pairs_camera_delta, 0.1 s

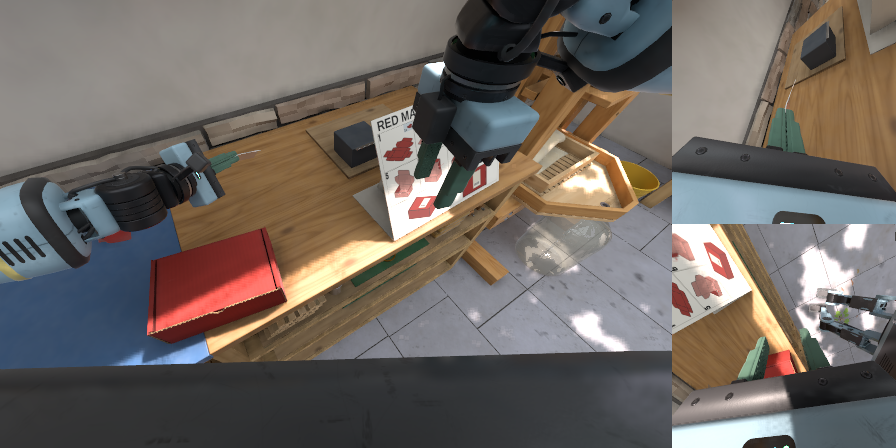R 125 -52 322, 0 59 81, 28 77 -57, 44. L -226 -142 543, 40 -52 76, 32 85 42, 0. Base. Head -1 53. Camera 558, 0 -59 -80

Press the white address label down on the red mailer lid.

R: position x=+0 y=+0 z=+0 | L: position x=+0 y=+0 z=+0 | base forward=-29 left=+33 turn_left=+1.2 | head pan=+0.2 tilt=+0.0
